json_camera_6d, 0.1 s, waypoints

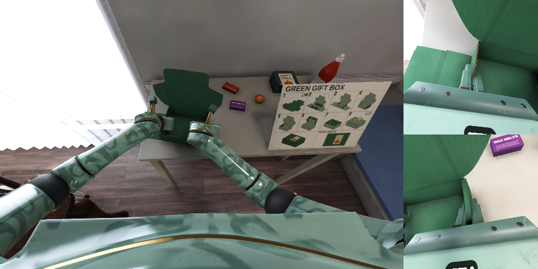R 26 -39 670, 13 -21 97, 98 17 -10, 8. L -154 -67 695, 11 -19 97, 98 16 -8, 2. Base. Camera 584, 0 -50 -86
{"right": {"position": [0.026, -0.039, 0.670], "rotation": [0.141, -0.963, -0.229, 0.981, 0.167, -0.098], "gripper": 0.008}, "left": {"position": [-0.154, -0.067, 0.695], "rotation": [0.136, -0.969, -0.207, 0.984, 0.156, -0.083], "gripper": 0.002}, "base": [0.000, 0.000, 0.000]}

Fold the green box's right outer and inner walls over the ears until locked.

{"right": {"position": [0.027, -0.029, 0.688], "rotation": [0.128, -0.966, -0.224, 0.983, 0.154, -0.104], "gripper": 0.007}, "left": {"position": [-0.154, -0.058, 0.707], "rotation": [0.130, -0.966, -0.222, 0.986, 0.151, -0.077], "gripper": 0.000}, "base": [0.000, 0.000, 0.001]}
